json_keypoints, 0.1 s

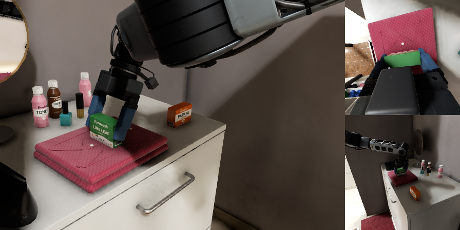R 908 72 853, 0 42 -91, 100 1 0, 84. Camera 434 451 1139, 56 -74 -38, -78 -63 6
{"arm": {"points": [908.8, 21.9, 961.8, 856.4, 72.0, 853.0, 960.1, 72.8, 852.9]}}

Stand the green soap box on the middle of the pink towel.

{"arm": {"points": [908.6, 21.8, 961.9, 851.3, 72.0, 853.1, 965.3, 72.9, 853.2]}}
